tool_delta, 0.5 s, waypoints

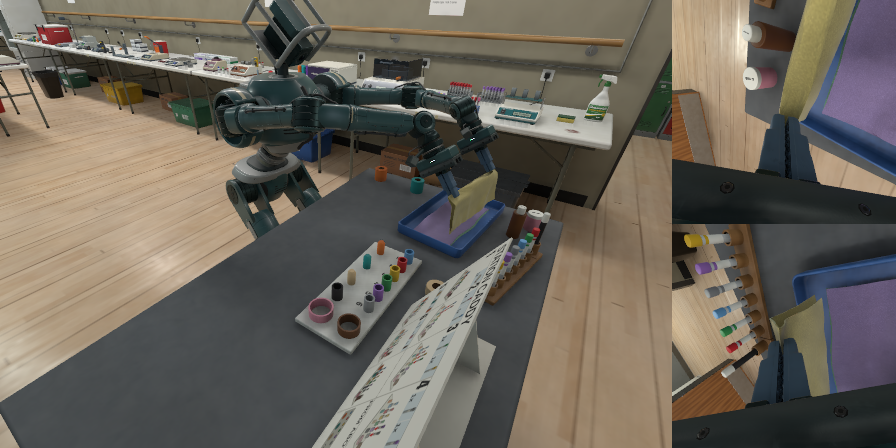R 330 431 824, 46 79 -41, -58 62 53, 2. L 500 430 1006, 47 78 -41, -57 62 53, 2. Base. Camera 1333, 1 55 84, 100 -1 0

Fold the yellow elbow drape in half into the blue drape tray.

R494485531503499500501 L493485530503500500502 B500500500
